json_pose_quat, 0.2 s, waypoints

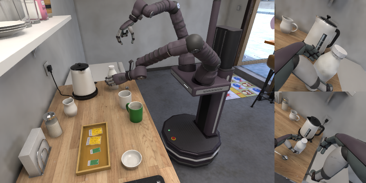R 615 -37 323, 0 0 -100, 100 0 0, 60, tips 15 5 140, 24 81 141, 6 80 140, -9 32 70, -22 32 63. L 743 44 96, 31 -85 -42, -94 -34 0, 89, tips 15 9 140, 21 -95 141, 4 -95 140, -12 -96 136, -28 -97 121. Camera 776 1148 611, -16 -85 -51, -98 20 -3
{"right": {"position": [0.615, -0.037, 0.323], "rotation": [0.000, -0.707, -0.707, 0.001], "gripper": 0.060, "thumb": [0.015, 0.005, 0.140], "index": [0.024, 0.081, 0.141], "middle": [0.006, 0.080, 0.140], "ring": [-0.009, 0.032, 0.070], "little": [-0.022, 0.032, 0.063]}, "left": {"position": [0.743, 0.044, 0.096], "rotation": [0.310, 0.690, -0.484, 0.439], "gripper": 0.089, "thumb": [0.015, 0.009, 0.140], "index": [0.021, -0.095, 0.141], "middle": [0.004, -0.095, 0.140], "ring": [-0.012, -0.096, 0.136], "little": [-0.028, -0.097, 0.121]}}

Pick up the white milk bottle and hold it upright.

{"right": {"gripper": 0.057, "thumb": [0.014, 0.005, 0.140], "index": [0.024, 0.077, 0.141], "middle": [0.006, 0.076, 0.140], "ring": [-0.009, 0.032, 0.069], "little": [-0.022, 0.031, 0.063]}, "left": {"position": [0.744, 0.041, 0.094], "rotation": [0.310, 0.691, -0.484, 0.439], "gripper": 0.080, "thumb": [0.015, 0.004, 0.140], "index": [0.021, -0.090, 0.141], "middle": [0.004, -0.090, 0.140], "ring": [-0.012, -0.091, 0.136], "little": [-0.028, -0.093, 0.121]}}
